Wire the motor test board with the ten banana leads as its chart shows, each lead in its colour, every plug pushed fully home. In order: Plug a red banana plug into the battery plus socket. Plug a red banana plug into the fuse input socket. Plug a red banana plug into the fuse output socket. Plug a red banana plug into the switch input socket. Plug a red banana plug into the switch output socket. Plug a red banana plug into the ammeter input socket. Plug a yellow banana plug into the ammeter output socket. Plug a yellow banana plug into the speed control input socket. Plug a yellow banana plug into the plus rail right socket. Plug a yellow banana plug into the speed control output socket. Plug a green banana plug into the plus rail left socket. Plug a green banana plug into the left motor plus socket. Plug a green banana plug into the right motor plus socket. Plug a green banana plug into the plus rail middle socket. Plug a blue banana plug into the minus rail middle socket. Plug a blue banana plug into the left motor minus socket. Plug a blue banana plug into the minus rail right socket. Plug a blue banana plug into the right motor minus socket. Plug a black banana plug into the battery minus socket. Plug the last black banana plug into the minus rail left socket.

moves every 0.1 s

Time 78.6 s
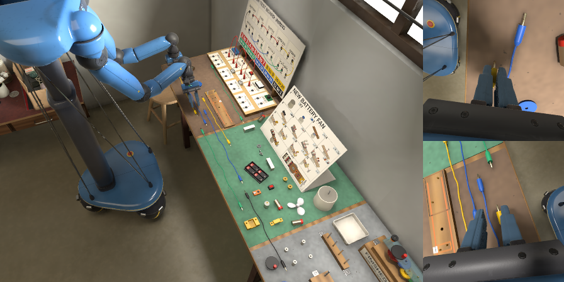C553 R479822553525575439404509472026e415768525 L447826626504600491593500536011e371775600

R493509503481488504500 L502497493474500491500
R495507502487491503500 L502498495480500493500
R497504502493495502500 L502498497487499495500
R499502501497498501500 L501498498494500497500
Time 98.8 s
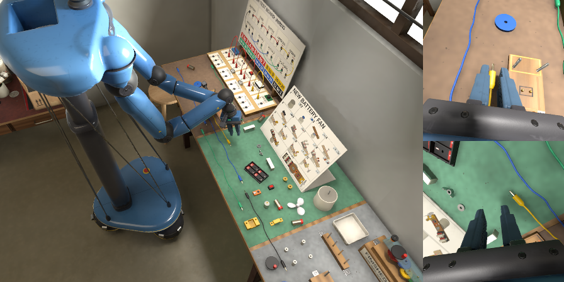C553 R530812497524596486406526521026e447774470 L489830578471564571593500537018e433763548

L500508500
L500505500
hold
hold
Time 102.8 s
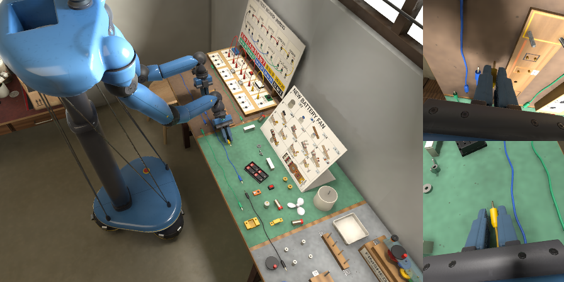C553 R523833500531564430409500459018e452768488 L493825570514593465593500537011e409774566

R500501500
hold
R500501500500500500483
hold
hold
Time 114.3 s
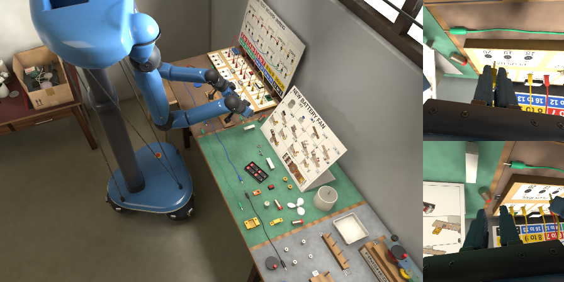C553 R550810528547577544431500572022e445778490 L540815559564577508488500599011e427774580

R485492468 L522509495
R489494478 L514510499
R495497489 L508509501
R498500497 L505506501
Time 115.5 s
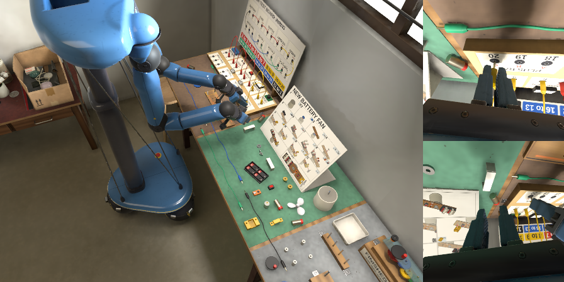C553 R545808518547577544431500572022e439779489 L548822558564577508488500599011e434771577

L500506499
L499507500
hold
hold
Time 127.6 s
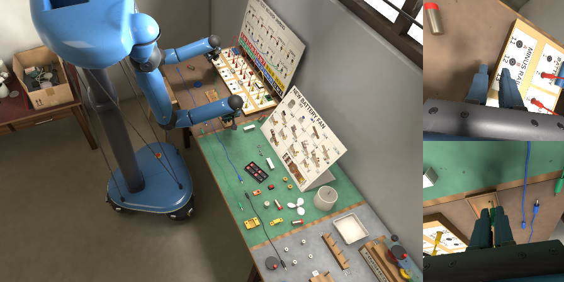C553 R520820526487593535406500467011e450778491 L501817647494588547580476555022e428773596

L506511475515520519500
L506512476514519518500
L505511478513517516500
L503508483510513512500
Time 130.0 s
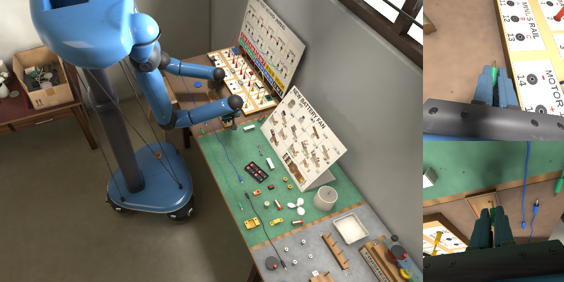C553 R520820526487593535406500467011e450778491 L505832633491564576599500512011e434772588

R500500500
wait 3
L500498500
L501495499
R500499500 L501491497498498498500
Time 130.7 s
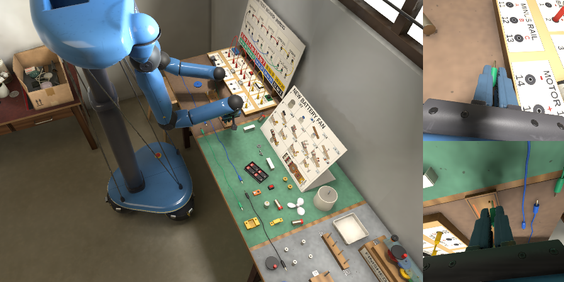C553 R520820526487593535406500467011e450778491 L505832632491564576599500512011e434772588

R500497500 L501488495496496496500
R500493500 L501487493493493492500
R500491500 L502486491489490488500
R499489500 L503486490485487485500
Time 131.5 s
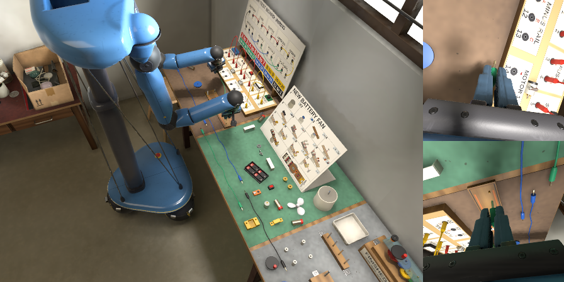C553 R520812526489592537404501471011e450778491 L508819624502591542581474552011e428774591

R498489502505515499500 L500483496483485482500
R498489502506520499500 L500482498483485482500
R498489502507523499500 L499481499483484482500
R498489503507523498500 L499481500483485483500
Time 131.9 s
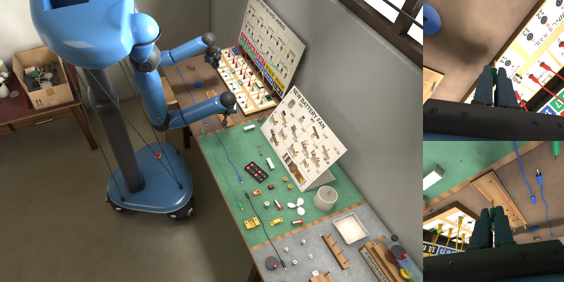C553 R519807527504588547400503502011e443779489 L507811623520596520558472577011e421776594

R499490504507524498500 L498482500483485483500
R499490509507523498500 L497482498484485483500
R498489516507521498500 L496483496485486484500
R498487529506519499500 L493484493487488485500
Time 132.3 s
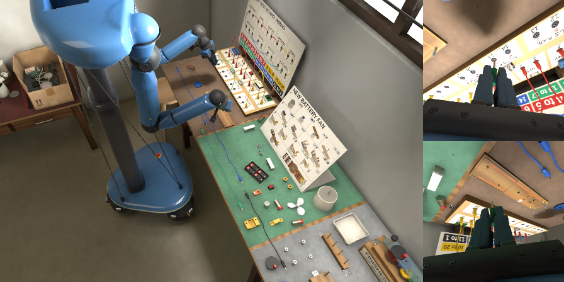C553 R519802533523583551407504536011e432778487 L506803622541591504533481592011e413777594

R498486542506518499500 L491485490488489487500
R498486550505517499500 L490486488488489488500
R498487553505515499500 L490487487489490489500
R501489552505514499500 L493490488490491490500
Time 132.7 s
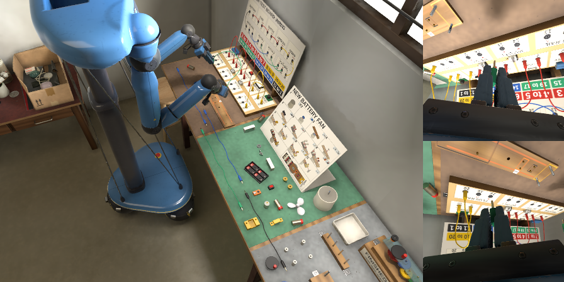C553 R518797552535580549417502556011e433778485 L502797617555583498517491598011e401779590

R505495548505512499500 L498495492491492491500
R513507538503508499500 L507507499494495493500
R522519527502505500500 L517519506497497495500
R530528518 L526529512
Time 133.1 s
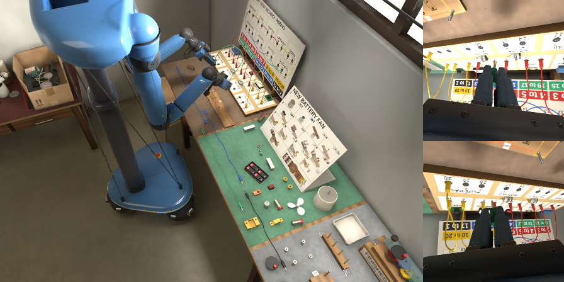C553 R523800569543577548426500567011e441779490 L505800617564577495508500600011e398779588

R534534513 L531534515
R532534510 L530533514500500500500
R527530509 L525529512
R519524508 L519523507
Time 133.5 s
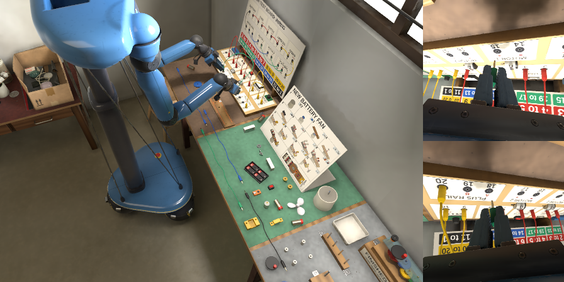C553 R537814574543577548426499567011e449778497 L517814623564576495507500600011e407778592

R512518507 L514517503
R507512504 L509511500
R504507502 L505506499
R502503501 L502503499
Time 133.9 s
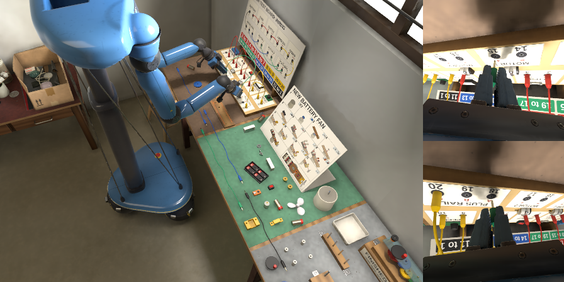C553 R541820577543577548426500567011e452777499 L522820623564576495507500600011e411778594

hold
R500500500
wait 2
R500503500 L499502501
R499505500 L499504501
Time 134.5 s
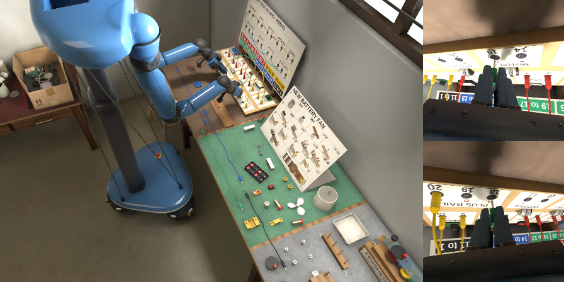C553 R541821577543577548426500567011e453777499 L522821623564576495507500600011e411778594

R499506500 L499506500
R500506499 L500506500
R500507500 L500507499
R500507500 L499507500
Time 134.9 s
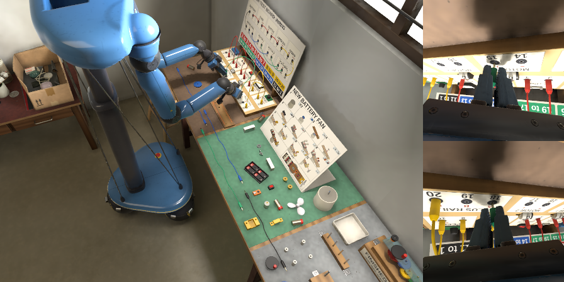C553 R541823577543576548426500567011e452777499 L522823623565576495507500600011e411778594

L499505500
R499504499499500500500
hold
L500504501
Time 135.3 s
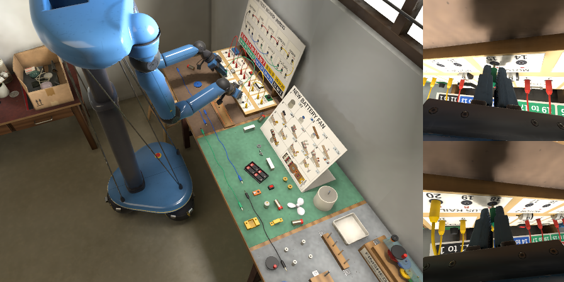C553 R541824577544576548426500567011e452777499 L522824623565576495508500600011e411778594

hold
hold
R499506499499500501500 L499505500500499501500
R499510499498500502500 L498509500500500502500
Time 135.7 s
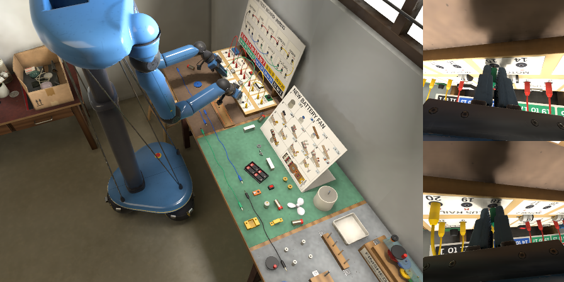C553 R541824577544576548426500567011e452777499 L522825623565576495507500600011e411778594

R499513499 L498513500501500503500
R498517498 L497517500
R498516498497500503500
L497512500499500504500
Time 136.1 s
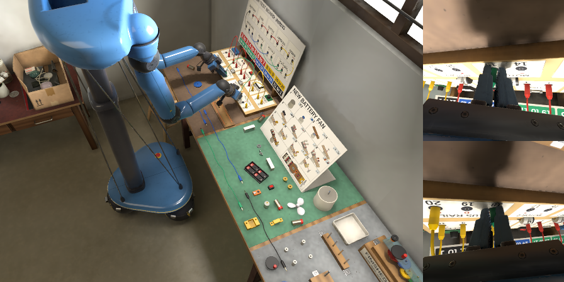C553 R540826577544576548426500567011e453777499 L522826623565576496507499600011e411778594

hold
hold
R500507499498500502500 L499506500500500503500
R500502500499500501511 L500502500499500501511
R501501500 L500500500
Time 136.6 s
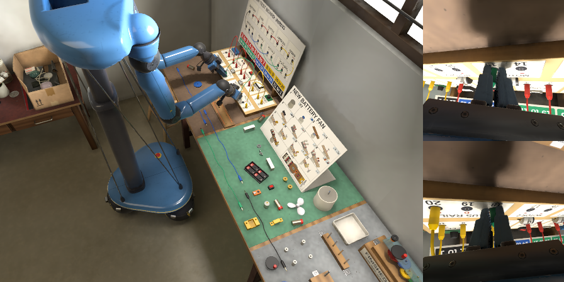C553 R540826577544576548426500567011e452777499 L522826623565576495507500600011e411778594

hold
hold
R500499501500500500500 L500500500
hold
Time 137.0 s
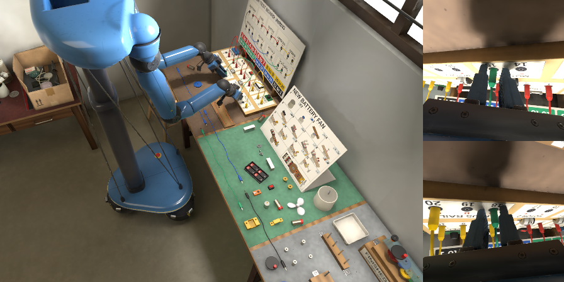C553 R541826577543577547426500567022e453777499 L522826623564576495507500600022e411778594

R499499499 L499499500
R497496497 L497496500
R494491494 L492491501
R489486488 L484485501
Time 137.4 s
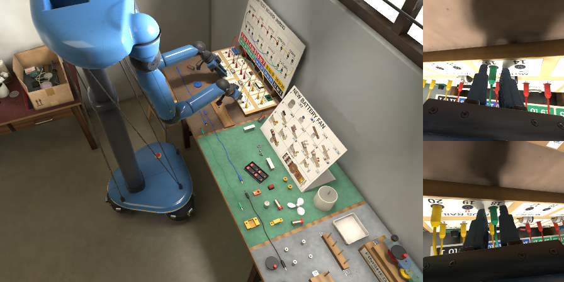C553 R539824576543577548426500567022e451777498 L520824623564576495507500600022e409778593

R485482482500500500504 L477482501501500500509
R482483473498499501500 L471482501502501502500
R483486464495498501500 L469485500503503504500
R493490456490496501500 L476490498505505508500
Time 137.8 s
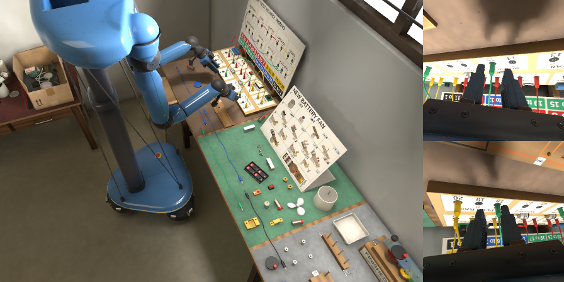C553 R532817564542578546425502566026e443779491 L508817624562578496509498600031e401779590

R503494450485493502500 L484494497508507512500
R510496446482492504500 L491496496511508515500
R515497444480491504500 L495496496512509517500
R517496443479491504500 L496496495512509517500
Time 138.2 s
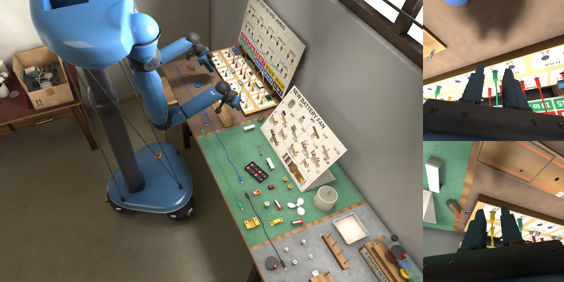C553 R535814541534589529417514555026e444778491 L503814622544590503522486597031e405778591

R516496443479491504500 L496495494512509517500
R515496443479491504500 L495495494512509517500
R516495444479491504500 L495495494511510516500
R516495446480491503500 L496496494511509516500
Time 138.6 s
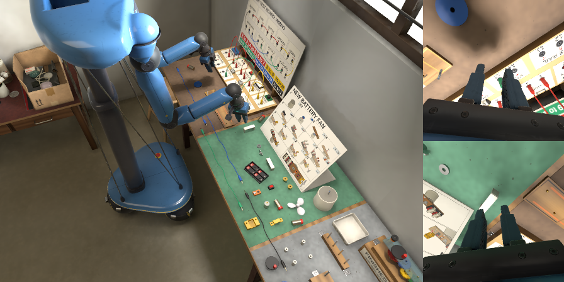C553 R542812517526596505410523537026e453778492 L501812620522596515540477589031e413777592

R514496450481492503500 L497496495510508515500
R511497462485494503500 L498496496508506511500
R508497475490496501500 L498497497505504507500
R504498487
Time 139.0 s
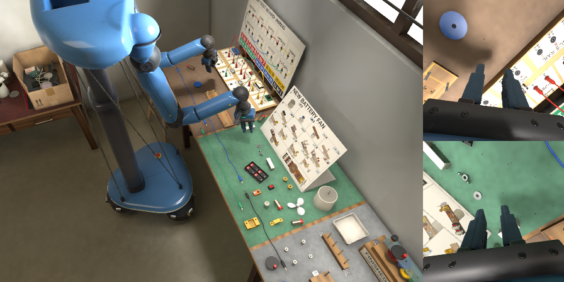C553 R546811501523597488406525524026e458777492 L500811618508596525552474582031e419776592

R501499496498500500500
L499500501500500500500
hold
hold
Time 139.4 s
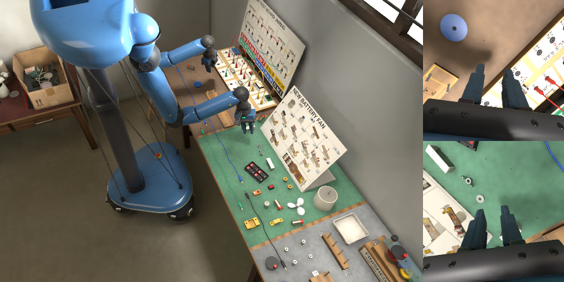C553 R547811499523596486406526522026e458777492 L500811618507596526553475581031e420776592

B498497500
B495493500
B491487500
B488482500
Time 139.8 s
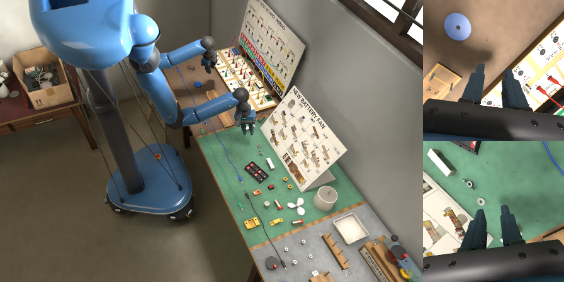C553 R547811497523596485406526522026e457777489 L499811616507596525553475581031e419776588

B485477500
L500499497 B482473501
B479468501
B476465500
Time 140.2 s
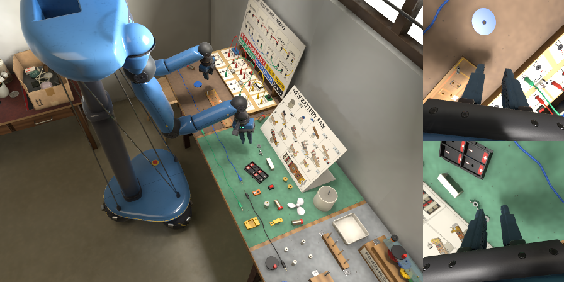C553 R543811482523596485406526522026e454777475 L496811601507596526553475581031e416776574

B474463500
B473461501
B472458501
B471457500
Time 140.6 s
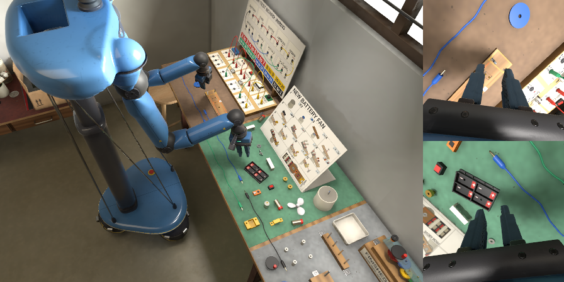C553 R539811462523596485406526522026e450777455 L491811580507596526553475581031e411776554

B471457500
B472458500
R500499500 B472459500
B473460501
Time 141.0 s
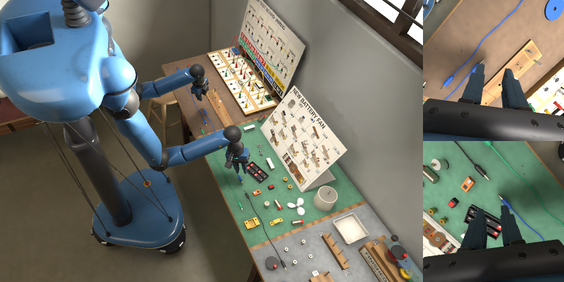C553 R535811442523596486406526522026e445777433 L487811561507596526553474581031e406776532

B475462501
B477466500
B479470500
B482473500
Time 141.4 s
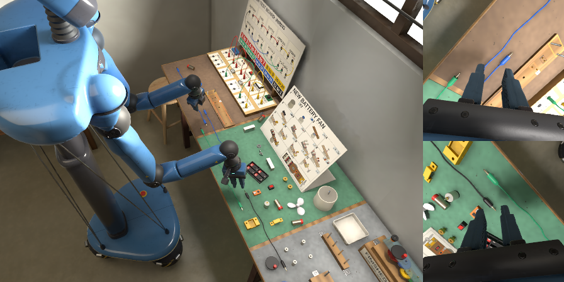C553 R530811421523596486406526522026e441777415 L482811540507596526552474581031e402776514

B485478500
B488483500
B492488500
B495493500
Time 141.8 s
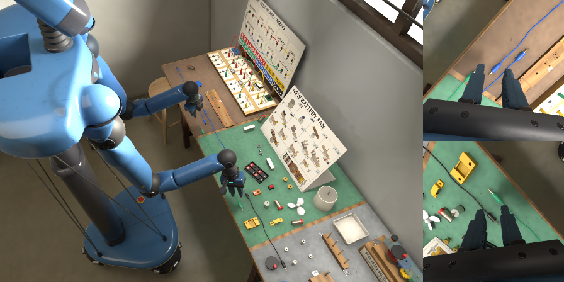C553 R528811412523596486406526522026e439777405 L480811530507596526552474581031e400776504

hold
hold
hold
hold
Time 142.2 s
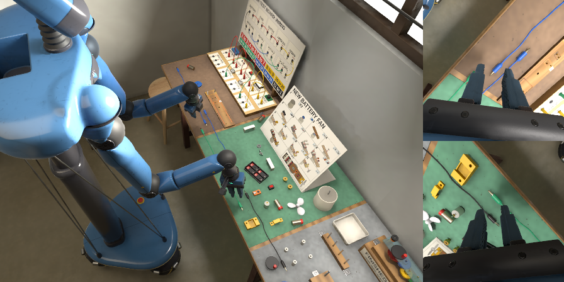C553 R528811412523596486406526522026e439777405 L480811530507596526552475581031e400776504

hold
hold
R502500499 L501502498502502503500
R505500498 L502504497504505507500
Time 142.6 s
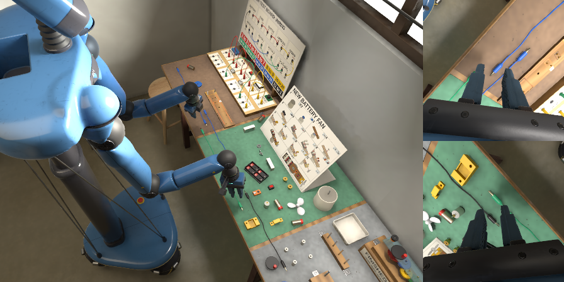C553 R528811411523596486406526522026e439776405 L480811530505596527554475580031e401776504

R510501496 L504508494508508512500
R513502495 L506511491511511516500
R515502493 L507512489512513519500
R515502492 L507512488513513520500
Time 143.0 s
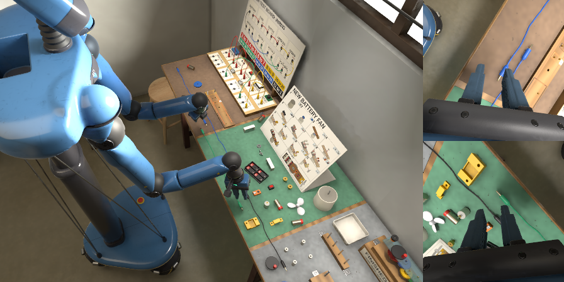C553 R533812409523596486406526522026e444775405 L483816526489590541571478567031e410774501

R514501493 L507513488513513520500
R513500495 L507513488513514519500
R509500496 L507512488512513519500
R506500498 L507511489511512518500
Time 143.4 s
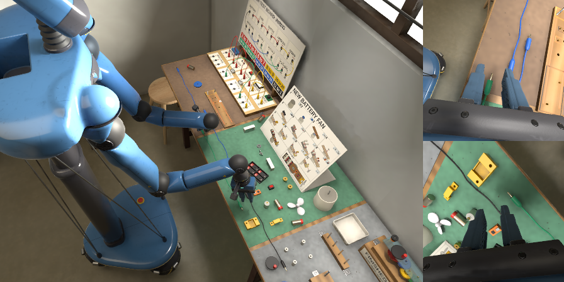C553 R539812407523596486406526522026e448774405 L485821522476577560586489550031e422768495

L505509492508509513500
L503506495505506508500
L501503497502503504500
R499499500
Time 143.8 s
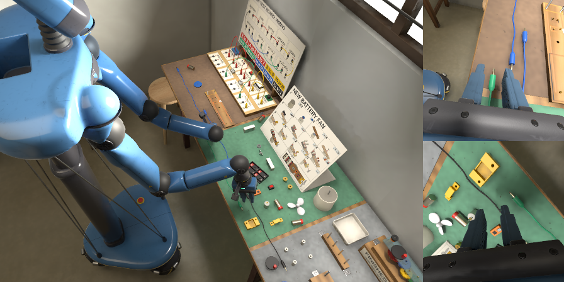C553 R540812407523596486406526522026e449774405 L488824518471564571592500538031e429763491

hold
hold
L501504501500500500487
L502508501
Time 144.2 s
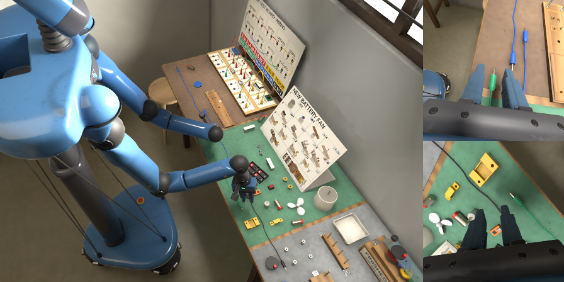C553 R540812407523596486406526522026e449774405 L487825519471564571593500538031e430763491

L503510500500499500500
L502510500
L501509500
L500509500500500499500
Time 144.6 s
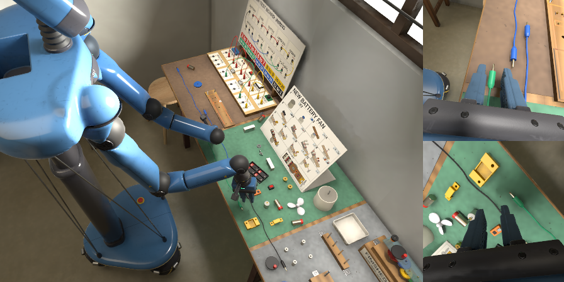C553 R540812406523596486406526522026e449774405 L488830519470564571592500539019e434760491

L500508500
L500507500
hold
L500501500
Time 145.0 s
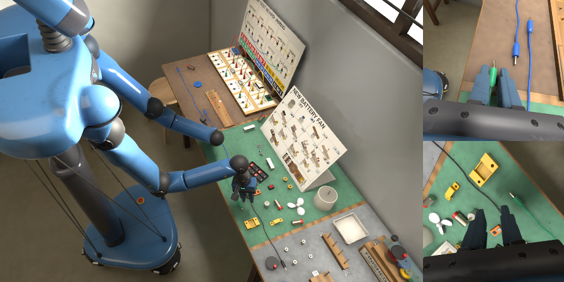C553 R540812406523596486406526522026e449774405 L488832519470564571592500539018e436758490

hold
L500500500500500500483
R500500500
hold
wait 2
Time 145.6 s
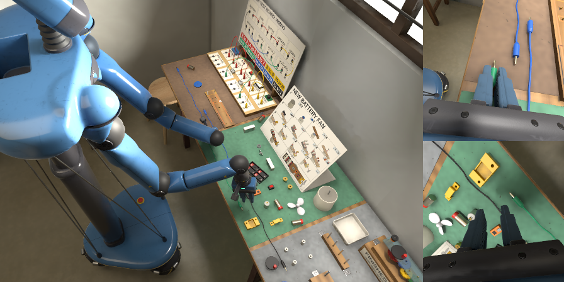C553 R540812406523596486406526522026e449774405 L488832519470564571592500539011e436758490

L500500500
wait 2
L500498500
L501496499499500500500
L501493498497500499500
R500500500500499500500 L501491497494500497500
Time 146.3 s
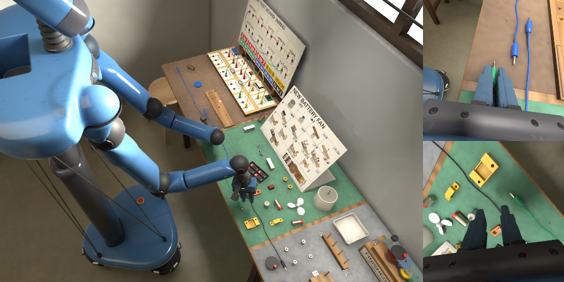C553 R540812406523596486406526522026e449774405 L489831518471566569592500539011e434760491

R498501500497498501500 L501492496487500494500
R497503501493496502500 L501494495480500492500
R495506503487492503500 L501495495475500490500
R493509503481488504500 L502496495472500488500
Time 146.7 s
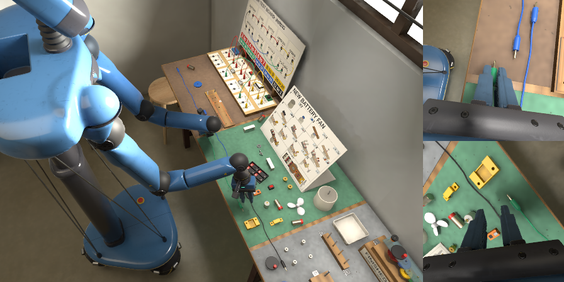C553 R539813407522595480404525516026e449774406 L489828516478582553592500539011e422768496

R492512503477486505500 L503497494471500488500
R491513504475485505500 L503497494471500488500
R491514504474485506500 L503497493472500488500
R491514504474485506500 L503497493472500488500
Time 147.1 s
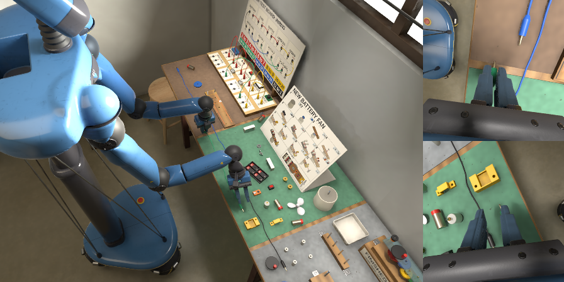C553 R535820408522583448403516483026e447774411 L491827513497600507592500539011e413772503

R492512505476486505500 L503497493473500488500
R493510504480488504500 L503497493475500489500
R496507502487492503500 L502497495480500492500
R498504501493496502500 L501498496487500495500
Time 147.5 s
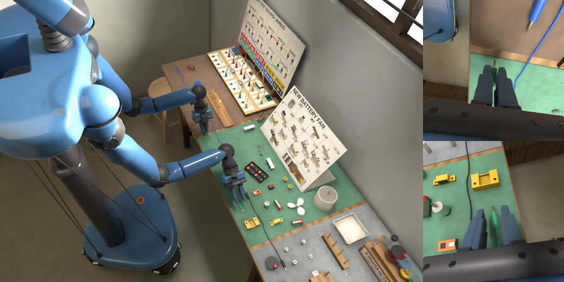C553 R532824410528567431407502464026e445774414 L492825511512596474592499539011e407774508

R499501501497498500500 L501499498494500497500
hold
hold
hold
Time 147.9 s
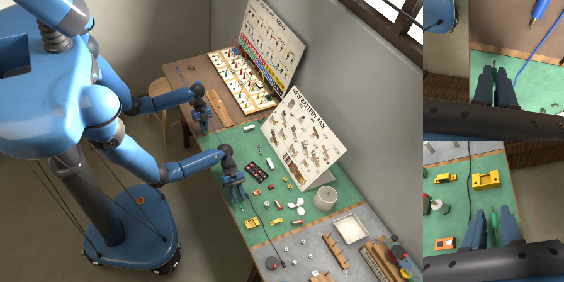C553 R532825410530564429408500462026e445774414 L492825510515593466592499539011e406774508

R501504499500500501492
R503508498
R503510497501501500500
R503510498
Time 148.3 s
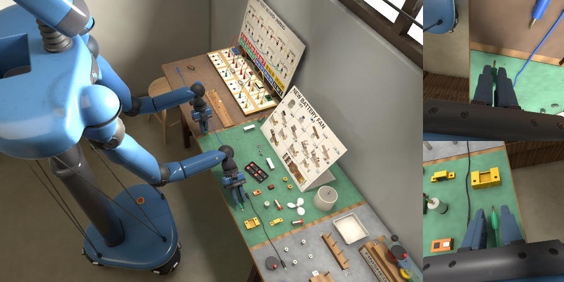C553 R533828410529564429407500462025e446774415 L492825510515593466592499539011e406774508

R502509499
R500508500
R499508500
R500507501
